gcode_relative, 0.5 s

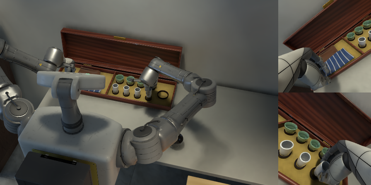R 711 -120 72, 0 0 -100, 100 1 0, 24, tips 15 30 134, 25 70 135, 7 70 135, -11 46 60. L 610 286 162, -9 0 -100, -100 -1 9, 9, tips 17 -38 135, 24 -63 135, 6 -63 136, -11 -64 132. Base. Camera -555 -356 1382, 68 16 -72, 24 -97 2

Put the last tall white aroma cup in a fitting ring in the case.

T1 G91 G1 X0.3 Y-1.1 Z-1.0 A0.0 B0.0 C0.0 S9.1
T2 G91 G1 X0.0 Y0.0 Z0.0 A0.0 B0.0 C0.0 S8.8
